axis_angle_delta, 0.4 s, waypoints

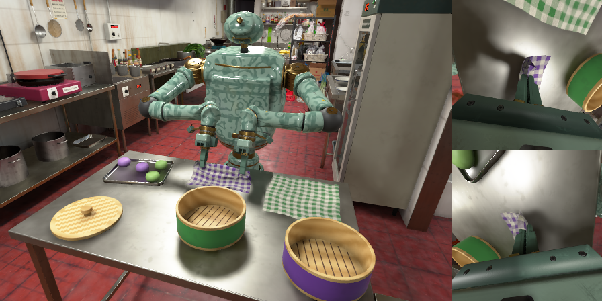R 453 -72 49, 38 -2 -92, -92 5 -38, 2. L 457 94 49, 37 -2 -93, 93 -5 37, 2. Base. Camera 1354 280 554, -87 -25 -42, -28 96 1

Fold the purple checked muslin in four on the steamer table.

right position: -3.0 0.1 -2.2; rotation: -0.10 -1.00 0.01 5.0; gripper: 2.2
left position: -3.0 0.2 -2.1; rotation: -0.04 -1.00 -0.01 4.9; gripper: 2.2
base: 0.0 0.0 0.0
